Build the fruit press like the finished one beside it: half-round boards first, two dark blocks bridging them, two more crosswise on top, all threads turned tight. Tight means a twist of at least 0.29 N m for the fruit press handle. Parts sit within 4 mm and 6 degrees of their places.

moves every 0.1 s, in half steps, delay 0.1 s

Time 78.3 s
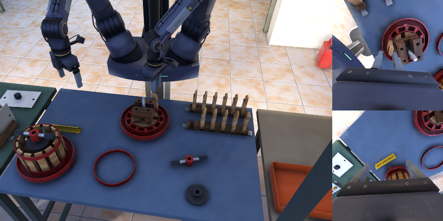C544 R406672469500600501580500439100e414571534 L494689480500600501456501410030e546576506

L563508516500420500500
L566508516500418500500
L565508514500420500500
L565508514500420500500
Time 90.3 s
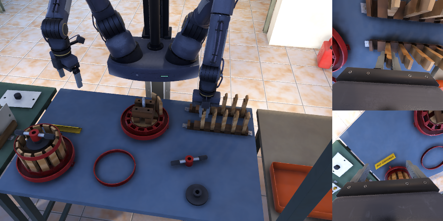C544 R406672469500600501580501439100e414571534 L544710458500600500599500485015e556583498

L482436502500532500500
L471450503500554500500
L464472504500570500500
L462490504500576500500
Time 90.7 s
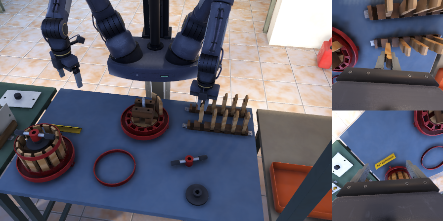C544 R406672469500600501580500439100e414571534 L540699458500600500591500458015e558580504

L459494503500578500500
L460496505500580500500
L459494503500580500500
L460494505498576501500
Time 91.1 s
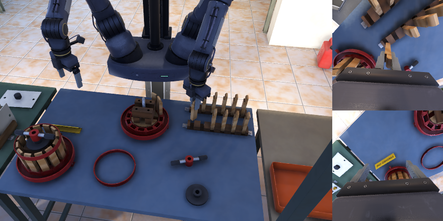C544 R406672469500600501580500439100e414571534 L532698459500600500554500416015e558581503

L459494503500578500500
L460496505500578500500
L459496503500578500500
L460496505500578500500
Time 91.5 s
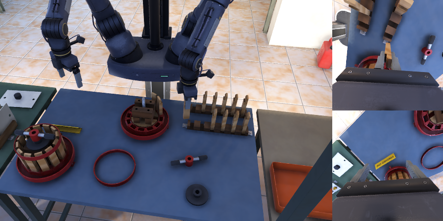C544 R406672469500600501580500439100e414571534 L523698459500600500502500400015e558582500

L460494505500578500500
L459494503500580500500
L459494503501580502500
L460496505501578502500
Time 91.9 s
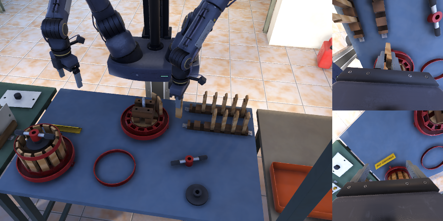C544 R406672469500600501580500439100e414571534 L515697459501600500449500414015e558584496

L460496505498578501500
L462496504498578501500
L461494502500578500500
L459494503500578500500
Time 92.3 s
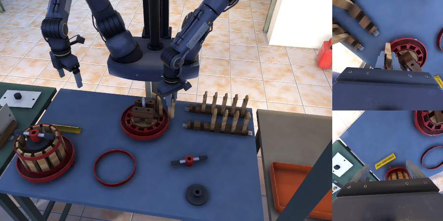C544 R406672469500600501580500439100e414571534 L507696460500600500411500454015e557587492

L460494505500578500500
L464498504498568501500
L473502503498554501500
L483510504500534500500
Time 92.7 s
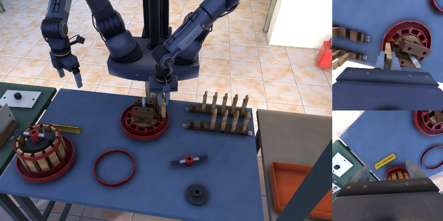C544 R406672469500600501580500439100e414571534 L499696460500600500400500503015e555591488

L492516503500516500500
L498512501
L501504502500502500500
hold
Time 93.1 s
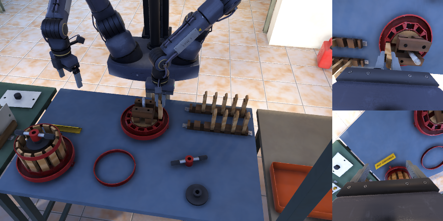C544 R406672469500600501580500439100e414571534 L497698460500600500401500515015e554592486

hold
L501506502
L501512502502500499500
L501516502
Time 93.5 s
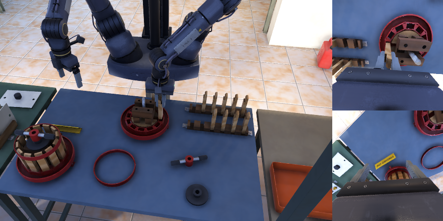C544 R406672469500600501580500439100e414571534 L497699460500600500401500515015e554593486

L501516502
L501520502
L501522502
L501522502
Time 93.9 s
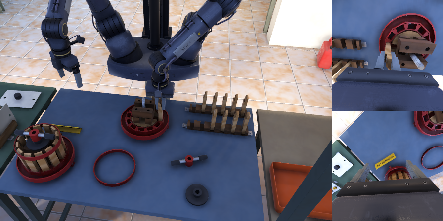C544 R406672469500600501580500439100e414571534 L497703460501600501401501515015e553595483

L501518502
hold
L502502503
hold
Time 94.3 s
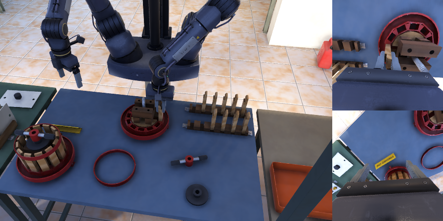C544 R406672469500600501580500439100e414571534 L497706460501600501401501515015e552596482

hold
L501500502503500501511
hold
hold
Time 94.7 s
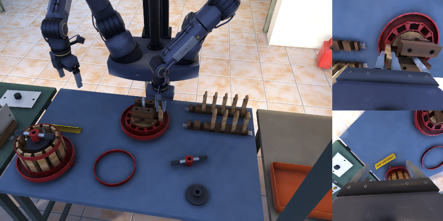C544 R406672469500600501580500439100e414571534 L498706460500600501401500515015e553596482

hold
hold
hold
L501496502
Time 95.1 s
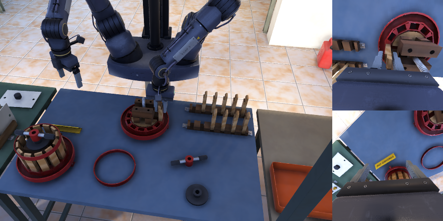C544 R406672469500600501580500439100e414571534 L498706460500600502401500515026e553597482

L501482502
L501464502
L501438502499498498500
L505420504499492498504
